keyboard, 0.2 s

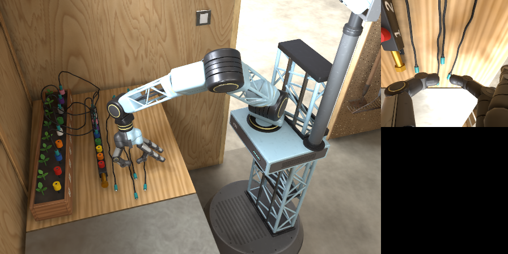R -221 1106 1023, 12 98 -17, 95 -6 30, 20, tips 0 -23 158, 30 124 157, 0 21 160, -30 118 163. Base. Camera 2073, 1 66 75, 100 -2 0

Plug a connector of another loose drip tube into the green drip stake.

> f8 s2
